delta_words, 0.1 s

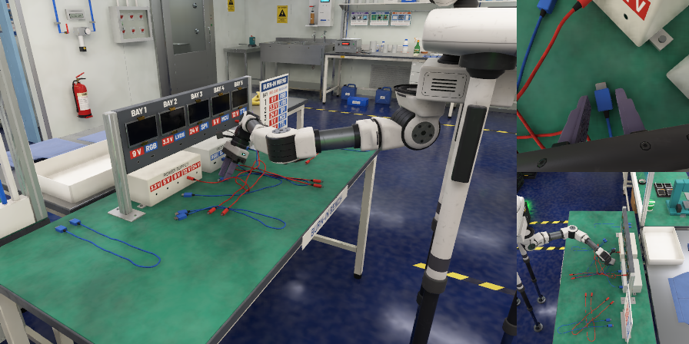R -133 565 1287, -44 87 -24, -51 -2 86, 34. Base. Camera 587, 0 39 92, 100 1 0

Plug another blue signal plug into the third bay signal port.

R left 1 down 6 tipaway 0
